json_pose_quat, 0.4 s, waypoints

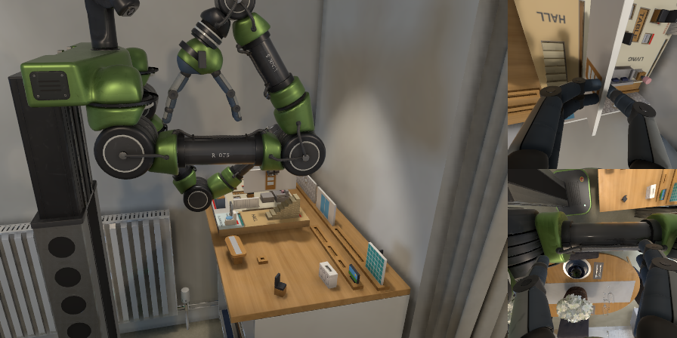R 243 -239 1440, 0 0 -100, 100 0 0, 126, tips 0 -75 146, 12 74 147, -12 74 147. L 561 328 1050, 12 30 -95, 0 95 31, 1, tips 0 22 147, 12 3 136, -12 3 136. Base. Camera 169 -1037 1636, 21 90 -37, 97 -23 1
{"right": {"position": [0.243, -0.239, 1.440], "rotation": [0.001, -0.707, -0.707, 0.001], "gripper": 0.126, "thumb": [0.000, -0.075, 0.146], "index": [0.012, 0.074, 0.147], "middle": [-0.012, 0.074, 0.147]}, "left": {"position": [0.561, 0.328, 1.050], "rotation": [0.058, 0.010, 0.986, 0.155], "gripper": 0.001, "thumb": [0.000, 0.022, 0.147], "index": [0.012, 0.003, 0.136], "middle": [-0.012, 0.003, 0.136]}, "base": [0.000, 0.000, 0.000]}

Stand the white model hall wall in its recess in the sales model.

{"left": {"position": [0.556, 0.333, 0.987], "rotation": [0.054, -0.004, 0.986, 0.158], "gripper": 0.000, "thumb": [0.000, 0.009, 0.143], "index": [0.012, 0.011, 0.131], "middle": [-0.012, 0.011, 0.131]}}
